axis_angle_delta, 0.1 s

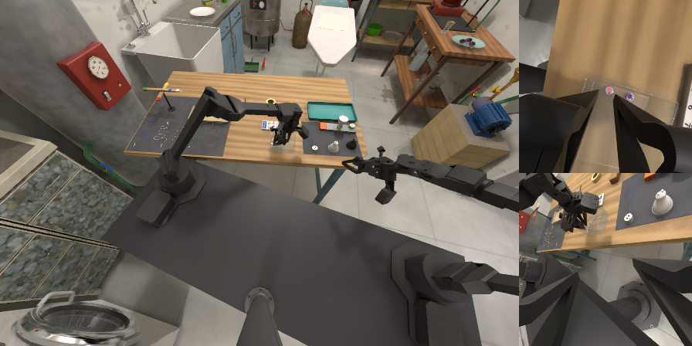R 301 -147 181, 31 69 -65, 60 -67 -43, 66. L 419 165 36, -12 31 -94, 97 25 -4, 19. Camera -144 25 691, 48 19 -85, 37 -93 0

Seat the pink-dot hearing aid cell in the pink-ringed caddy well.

right position: 0.0 0.0 0.0; rotation: 0.83 -0.51 0.22 0.1
left position: 0.0 0.3 -0.4; gripper: 2.0
